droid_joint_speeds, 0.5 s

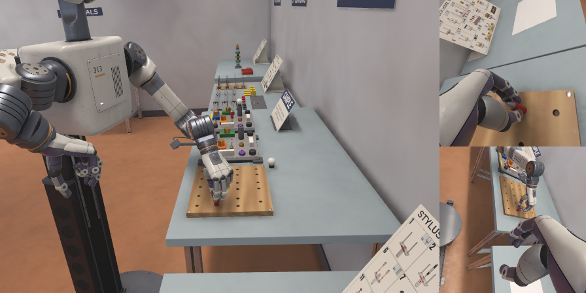R joints 62 113 -65 125 133 -67 -71, 295 -381 254, 0 1 -100, 26 97 0, 39, tips 15 20 124, 24 74 126, 6 74 125, -10 40 66, -22 39 59. L joints 29 20 -53 109 26 -73 17, 466 -16 36, 0 1 -100, -73 69 1, 8, tips 15 -35 124, 24 -59 126, 6 -58 125, -10 -40 61, -21 -40 56. Torso joints 792. Base. Camera 792 -872 589, -31 87 -39, 95 31 -5

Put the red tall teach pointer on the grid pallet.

[0.00, 0.00, 0.00, 0.00, 0.00, 0.00, 0.00, 0.59, 0.000, 0.000, 0.000, 0.000, 0.000, 0.000, 0.000, 0.000, 0.000, 0.000, 0.000, 0.000, 0.000, 0.000, 0.000, 0.03, 0.02, 0.07, 0.17, -0.01, -0.19, 0.13, 1.00, -0.002, -0.002, -0.002, 0.000, 0.003, -0.002, 0.000, 0.000, 0.000, 0.000, -0.001, -0.006, -0.002, -0.003, -0.006, 0.000, 0.000, 0.000, 0.000]
